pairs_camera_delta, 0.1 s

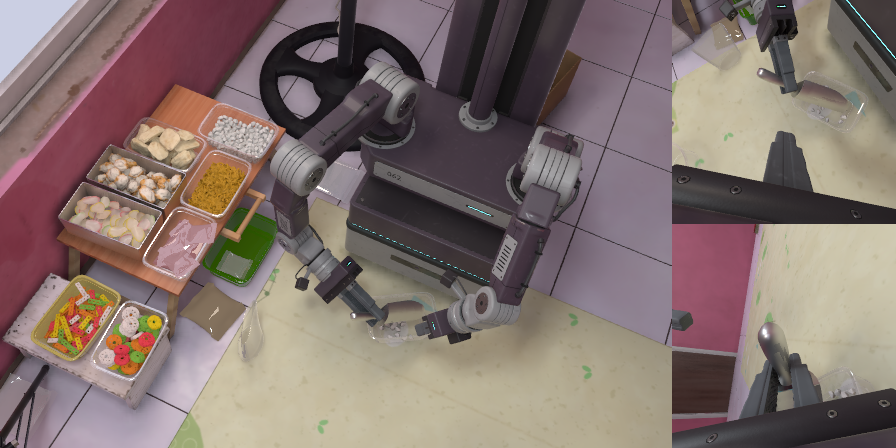R 89 212 1846, 70 71 -2, -55 56 62, 17. L 181 219 1693, -42 27 86, 86 -19 48, 0. Camera 1835, 4 -52 -85

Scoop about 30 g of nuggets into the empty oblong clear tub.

R: position x=-3 y=+1 z=-4 rotation rx=+5.1 ry=+2.2 rz=+0.2 grip=-17 | L: position x=+0 y=+0 z=+0
